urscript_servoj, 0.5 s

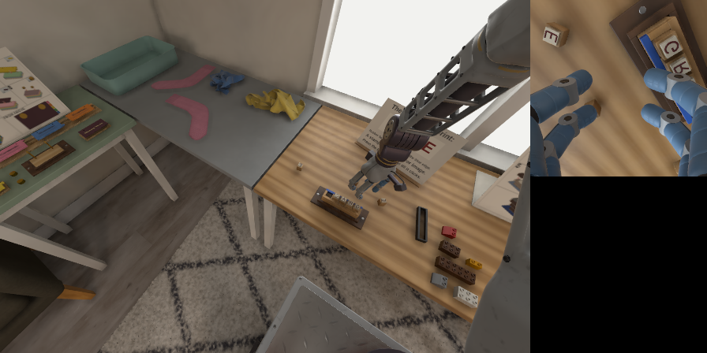R joints -19 47 112 1 21 -130, 722 168 83, 0 0 -100, -85 53 0, 44, tips 18 -30 146, 18 30 146, -18 29 146, -18 -29 147. Torso joints 491. Base. Camera 228 231 691, 47 32 -82, 57 -82 0
servoj([-0.3318, 0.8234, 1.9478, 0.0112, 0.3708, -2.2653])
rq_move(166)
set_thumb([0.018, -0.030, 0.146])
set_index([0.018, 0.030, 0.146])
set_middle([-0.018, 0.029, 0.146])
set_ring([-0.018, -0.029, 0.147])
set_torso([0.491])
set_base([0.000, 0.000, 0.0000])

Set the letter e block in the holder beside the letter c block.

servoj([-0.1862, 0.9065, 1.8312, -0.0022, 0.4016, -1.9443])
set_middle([-0.018, 0.029, 0.147])
set_ring([-0.018, -0.030, 0.147])
set_base([0.000, 0.000, -0.0001])
